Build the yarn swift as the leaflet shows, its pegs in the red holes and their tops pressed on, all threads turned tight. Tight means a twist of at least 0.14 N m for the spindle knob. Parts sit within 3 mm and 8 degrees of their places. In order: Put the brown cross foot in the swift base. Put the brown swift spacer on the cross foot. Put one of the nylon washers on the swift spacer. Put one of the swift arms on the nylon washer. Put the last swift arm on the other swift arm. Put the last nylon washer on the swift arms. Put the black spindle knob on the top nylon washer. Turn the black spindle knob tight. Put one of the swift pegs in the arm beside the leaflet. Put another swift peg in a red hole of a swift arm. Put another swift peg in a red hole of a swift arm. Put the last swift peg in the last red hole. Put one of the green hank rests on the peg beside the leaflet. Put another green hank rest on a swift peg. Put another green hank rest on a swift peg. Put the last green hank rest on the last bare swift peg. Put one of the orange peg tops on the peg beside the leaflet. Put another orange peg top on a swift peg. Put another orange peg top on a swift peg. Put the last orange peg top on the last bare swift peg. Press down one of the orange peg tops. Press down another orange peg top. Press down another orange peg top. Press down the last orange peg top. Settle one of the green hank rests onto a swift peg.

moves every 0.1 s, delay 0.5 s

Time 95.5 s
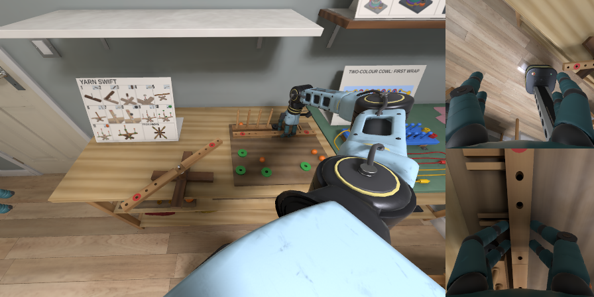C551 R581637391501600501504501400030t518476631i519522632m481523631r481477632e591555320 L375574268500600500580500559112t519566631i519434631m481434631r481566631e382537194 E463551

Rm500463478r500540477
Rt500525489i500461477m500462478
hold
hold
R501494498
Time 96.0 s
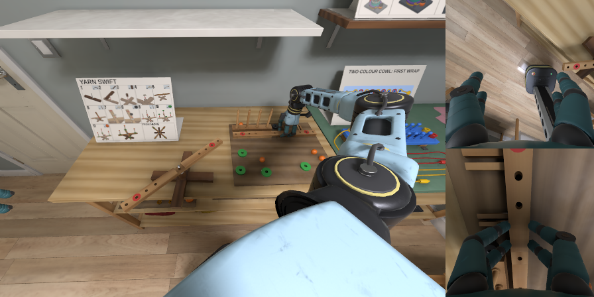C551 R581638391500600500504500400025t518479630i519520631m481520630r481479631e591555320 L375574268500600500580500559112t519566631i519434631m481434631r481566631e382537194 E463551

R501487498
R499475498500498501500
R496465495500494501500
R490454488500486500500
R482449480500477500500
R473451471500471500500
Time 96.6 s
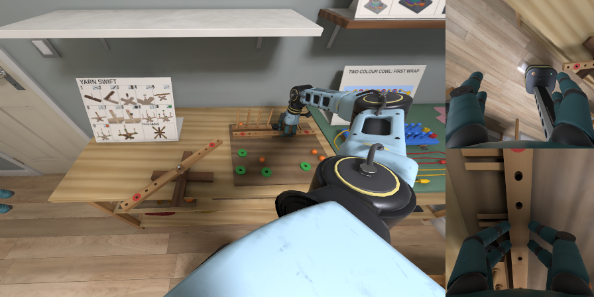C551 R581637391501600500504500400025t518479630i519520631m481520630r481479631e591555319 L375574268500600500580500559112t519566631i519434631m481434631r481566631e382537194 E463551

R465458463499467501500e517497478
R459468456499465501500e515500479 Le500498501
R455476452499465501500
R452483450499465501500
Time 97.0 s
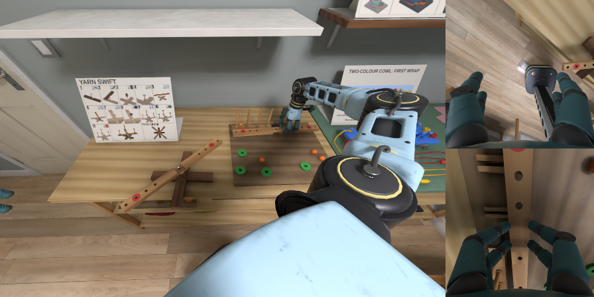C551 R578623388501600500517500402025t518479630i519520631m481520630r481479631e596552315 L375574268500600500580500559112t519566631i519434631m481434631r481566631e382537194 E463551

R451489449499465501500
R448491451499465501500
R446493453499465501500
R444493456498465501500
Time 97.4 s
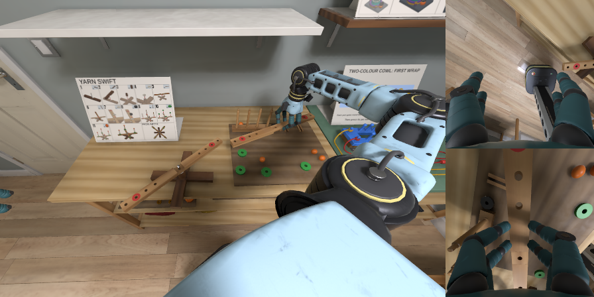C551 R567612377501600501549500413025t518479630i519520631m481520630r481479631e601551307 L375574268500600500580500559112t519566631i519434631m481434631r481566631e382536194 E463551

R442493460498465501500
R439493464498465501500
R436493469499465501500
R434493473499465501500
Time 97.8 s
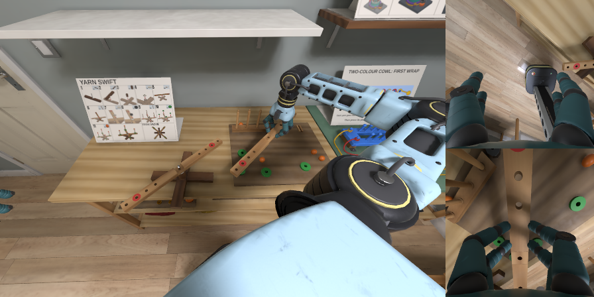C551 R551608361500600501579500439025t518479630i519520631m481520630r481479631e603551305 L375574268500600500580500559112t519566631i519434631m481434631r481566631e382536194 E463551

R433493477499465501500
R432493482499465501500e448496543 Le500500501
R431493485500465501500e441494540
R430494489500465501500e437494536
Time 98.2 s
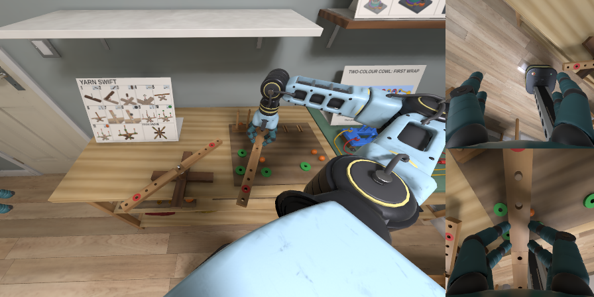C551 R531606349500600501597500475025t518479630i519520631m481520630r481479631e597550313 L375574268500600500580500559112t519566631i519434631m481434631r481566631e382536194 E463551

R430496490500466501500e435494530
R430500490500467501500
R433504491500468501500
R443510492500474501500
